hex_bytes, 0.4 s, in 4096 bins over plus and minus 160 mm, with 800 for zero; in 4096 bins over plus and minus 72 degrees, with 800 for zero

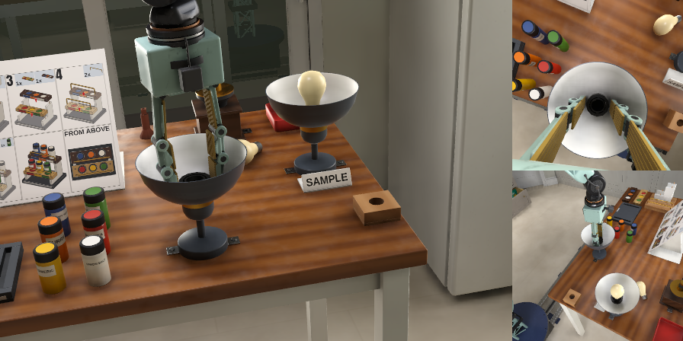R -148 555 1106, 0 100 0, 92 0 40, 63. Camera 703, -3 45 89, 100 7 0

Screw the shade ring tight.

7FF8008017FF80064FBDD
